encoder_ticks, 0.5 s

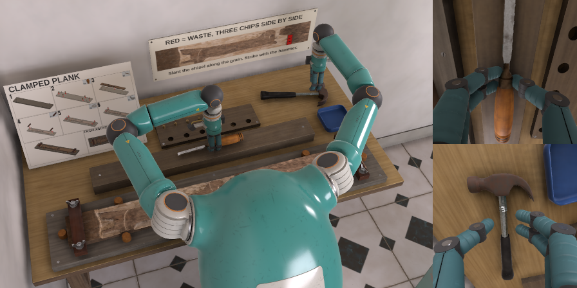R joints 100 75 -53 61 86 -100 -155, 616 -446 48, 0 0 -100, -96 26 0, 30, tips 0 -24 146, 12 23 147, -12 23 147. L joints 116 44 -66 107 -87 97 88, 448 15 40, 0 0 -100, 100 -1 0, 12, tips 0 16 145, 12 -11 146, -12 -15 147. Torso joints 334. Base. Camera -617 343 1376, 61 -20 -77, -30 -95 0
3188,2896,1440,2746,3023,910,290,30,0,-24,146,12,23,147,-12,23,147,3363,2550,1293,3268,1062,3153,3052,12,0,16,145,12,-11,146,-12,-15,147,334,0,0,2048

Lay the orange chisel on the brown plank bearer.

3188,2896,1440,2747,3023,910,290,30,0,-24,146,12,23,147,-12,23,147,3355,2549,1288,3271,1053,3147,3052,1,0,-1,137,12,1,141,-12,-1,141,334,0,0,2048
